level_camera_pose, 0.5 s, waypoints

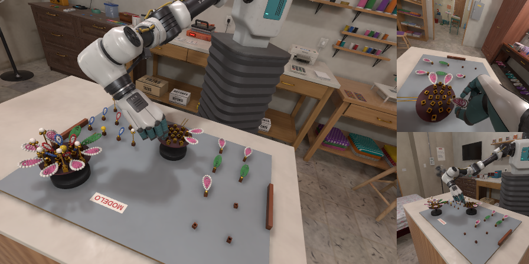R -52 355 439, 26 93 26, 75 -2 -66, 13, tips 15 27 124, 15 66 125, 7 44 71, -10 40 63, -22 39 57. Base. Camera 475, 10 60 79, 99 -16 0
R487589360526593526575498434013t500500500i500500500m500500500r500500500l500500500 B500500500

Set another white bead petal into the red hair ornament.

R487590360525593526575498434009t500502500i500497500
